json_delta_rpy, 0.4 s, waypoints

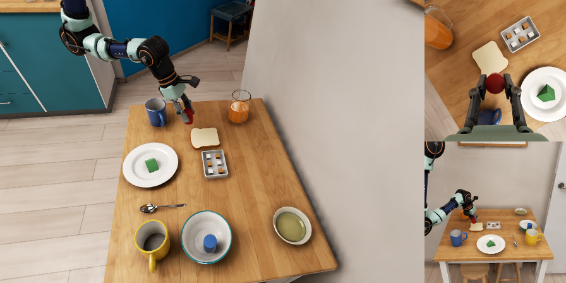R 153 241 126, 20 38 -90, 88 -48 -1, 33. Camera 743 219 662, -64 13 -76, 14 99 5

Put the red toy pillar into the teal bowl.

{"arm": {"position": {"x": 151.3, "y": 3.7, "z": 10.2}, "rotation": {"roll": -0.3, "pitch": -0.5, "yaw": -15.7}, "grip": 0.00}}
